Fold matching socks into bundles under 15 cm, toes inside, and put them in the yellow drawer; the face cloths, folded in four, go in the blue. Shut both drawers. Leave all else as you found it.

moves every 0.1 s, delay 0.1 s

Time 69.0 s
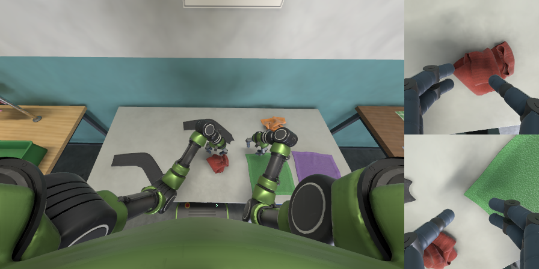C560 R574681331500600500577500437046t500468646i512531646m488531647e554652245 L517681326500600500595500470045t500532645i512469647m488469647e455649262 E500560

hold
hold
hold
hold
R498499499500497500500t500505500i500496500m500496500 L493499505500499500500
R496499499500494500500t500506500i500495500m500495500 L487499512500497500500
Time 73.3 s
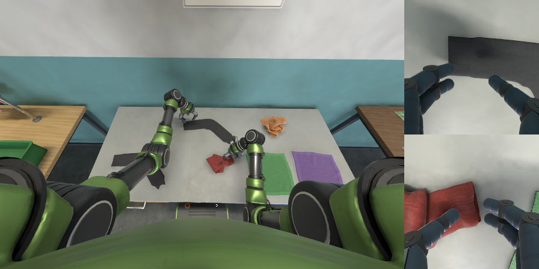C560 R545700325500600500598500520032t500475646i512524647m488524647e553652243 L473688389500600500599500516045t500532645i512469647m488469647e448633299 E500560

R499512500
R499510500500499500500
hold
hold
hold
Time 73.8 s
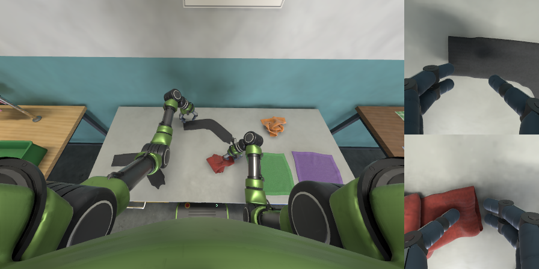C560 R545704325500600500598500521032t500475646i512524647m488524647e553652243 L473688389500600500599500516045t500532645i512469647m488469647e448633299 E500560

Rt500499500
hold
Rm500500499
Rt500504500i500495499m500494499
R499501499i500494499
R498501499t500504500i500494500m500495500
R497502498t500504500i500496500m500496500
R497502498t500504500i500496500m500496500
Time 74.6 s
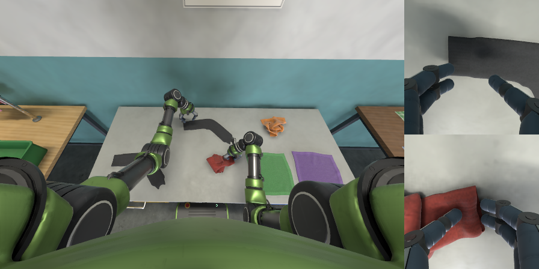C560 R545704325500600500598500521023t500479645i512519646m488519646e553652243 L473688389500600500599500516045t500532645i512469647m488469647e448633300 E500560

R496502498t500504500i500495500m500495500
Rt500504500i500495500m500495500
R496502498i500495500m500495500
Rt500503501i500495500m500495500
R496502498t500503501i500495500m500495500
